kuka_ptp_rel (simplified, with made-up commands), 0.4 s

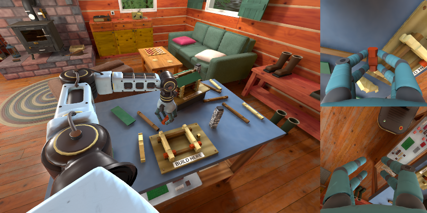R joints 93 54 -82 121 -84 98 138, 396 -174 190, 1 -1 -100, -34 94 -1, 32, tips 19 -24 131, 19 24 131, -19 24 131, -19 -24 131. L joints 80 83 -88 111 -94 83 -46, 416 388 83, 1 0 -100, 27 -96 0, 16, tips 19 14 131, 19 -18 131, -19 -17 131, -19 15 130. Torso joints 665. Base. Head 50 42. Camera 107 65 572, 48 57 -67, 77 -64 0

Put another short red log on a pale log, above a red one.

R: GRIP(31.5)
L: PTP_REL {A1 0.10, A2 1.62, A3 1.76, A4 14.19, A5 -0.07, A6 2.37, A7 -2.17}
L: GRIP(0.9)
